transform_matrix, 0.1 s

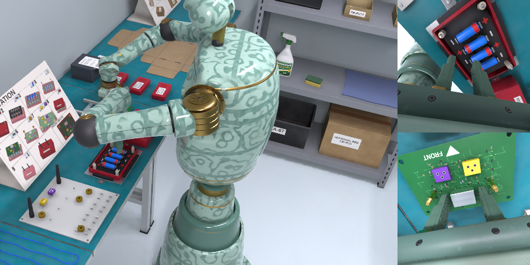R 497 -256 24, 0 -1 -100, 12 99 -1, 48. L 360 56 97, 0 0 -100, 60 -80 0, 28. Base. Camera -62 1336 1226, 8 -79 -61, -98 -18 10
right matrix: -0.993 0.117 0.002 0.497 0.117 0.993 -0.007 -0.256 -0.003 -0.007 -1.000 0.024; gripper: 0.048
left matrix: 0.797 0.604 0.004 0.360 0.604 -0.797 -0.003 0.056 0.002 0.005 -1.000 0.097; gripper: 0.028
base: 0.000 0.000 0.000

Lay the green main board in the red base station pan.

right matrix: -0.993 0.117 0.001 0.497 0.117 0.993 -0.007 -0.256 -0.001 -0.007 -1.000 0.025; gripper: 0.031
left matrix: 0.455 0.890 0.006 0.378 0.890 -0.455 0.000 0.108 0.003 0.005 -1.000 0.088; gripper: 0.031
